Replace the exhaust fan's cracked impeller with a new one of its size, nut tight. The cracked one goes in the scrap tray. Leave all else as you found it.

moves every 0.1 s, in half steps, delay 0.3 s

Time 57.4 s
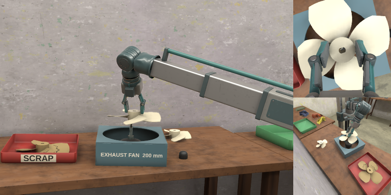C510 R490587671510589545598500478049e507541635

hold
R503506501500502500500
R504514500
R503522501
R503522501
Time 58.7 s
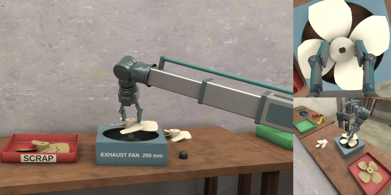C510 R489596671510589545597500477049e506550635

R502520499
hold
hold
R500504500500502500518
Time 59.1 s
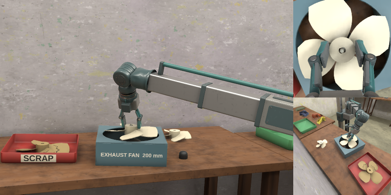C510 R489602671510589545597500477049e506555635

hold
hold
hold
hold
hold
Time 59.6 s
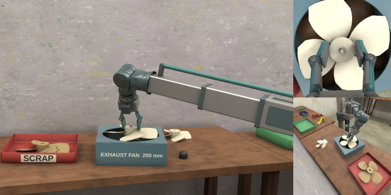C510 R489602671511589545597500476052e506555635

R500496500
R500480500
R504460500499498498500
R521442499496492498500
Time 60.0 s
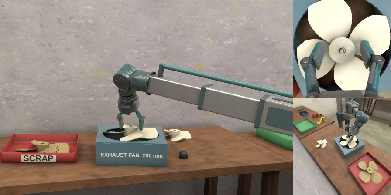C510 R489602671511589545597500476067e506555635

R544438498493484497497
R576454497489474497500
R600476498486468497500
R614494497483462496500
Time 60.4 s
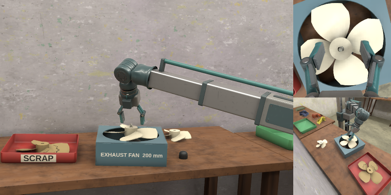C510 R491596671510589544598499479067e506551635

R618500496483460496500
R618500496485458498500
R618502496485458498497
R616508496486458500500
